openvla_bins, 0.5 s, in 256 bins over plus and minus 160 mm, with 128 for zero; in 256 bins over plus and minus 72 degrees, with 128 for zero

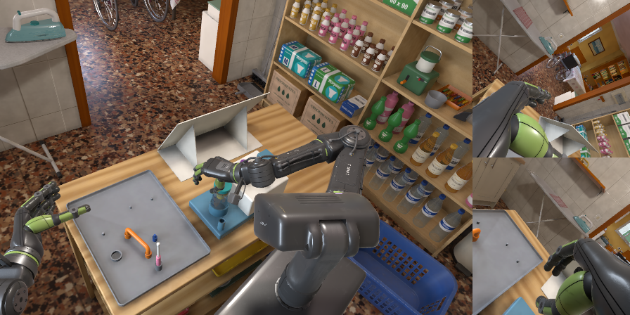R -95 85 1087, -37 49 79, -80 -60 0, 38, tips 15 19 124, 24 72 125, 6 73 126, -10 40 66, -21 39 60. L -350 84 729, 59 -51 63, 81 32 -50, 96, tips 15 12 123, 21 -106 124, 4 -106 125, -13 -107 122, -28 -104 102. Base. Camera 1060, 15 -69 -71

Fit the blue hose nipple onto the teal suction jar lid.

60 178 115 122 124 129 92 128 127 128 128 129 128 129 127 128 128 129 128 128 128 128 127 128 128 128 128 128 255 128 128 128 128 128 128 128 128 128 128 128 128 128 128 128 128 128 128
